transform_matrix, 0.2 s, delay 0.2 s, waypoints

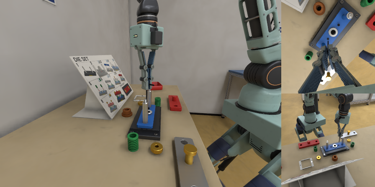R 513 34 169, 0 0 -100, -79 -61 0, 4. Base. Camera 565 467 272, -7 -95 -30, -100 7 -1
matrix: 0.609 -0.793 0.005 0.513 -0.793 -0.609 0.000 0.034 0.003 -0.003 -1.000 0.169; gripper: 0.004
base: 0.000 0.000 0.000

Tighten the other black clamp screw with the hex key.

matrix: 0.998 -0.064 0.003 0.509 -0.064 -0.998 0.005 0.023 0.003 -0.005 -1.000 0.184; gripper: 0.000
